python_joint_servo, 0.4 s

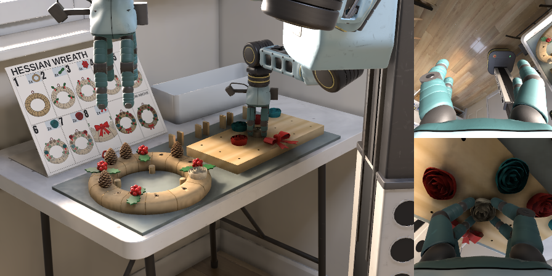R joints -25 -7 60 109 18 -89 42, 117 -489 52, 0 0 -100, -18 -98 0, 24, tips 20 -20 129, 19 20 130, -19 19 130, -19 -21 130. L joints 120 69 -106 110 104 -98 131, 428 306 442, 0 0 -100, 0 -100 0, 112, tips 19 66 131, 19 -66 131, -19 -66 131, -19 66 131. Torso joints 810. Base. Camera 341 1297 754, -4 -93 -37, -100 5 -1
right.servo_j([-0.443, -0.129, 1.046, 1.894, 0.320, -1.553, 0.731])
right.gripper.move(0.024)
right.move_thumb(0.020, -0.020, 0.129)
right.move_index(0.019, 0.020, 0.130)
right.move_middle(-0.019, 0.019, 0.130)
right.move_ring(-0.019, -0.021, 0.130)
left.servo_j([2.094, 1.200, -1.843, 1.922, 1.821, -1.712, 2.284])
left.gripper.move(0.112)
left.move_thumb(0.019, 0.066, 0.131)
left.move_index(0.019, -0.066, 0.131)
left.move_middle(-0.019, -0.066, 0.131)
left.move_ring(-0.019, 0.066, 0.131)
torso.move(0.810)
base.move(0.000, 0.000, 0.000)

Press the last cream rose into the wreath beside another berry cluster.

right.servo_j([-0.450, -0.132, 1.052, 1.935, 0.326, -1.586, 0.736])
right.gripper.move(0.009)
right.move_thumb(0.019, 0.007, 0.116)
right.move_index(0.019, -0.021, 0.104)
right.move_middle(-0.019, -0.021, 0.104)
right.move_ring(-0.019, 0.021, 0.103)
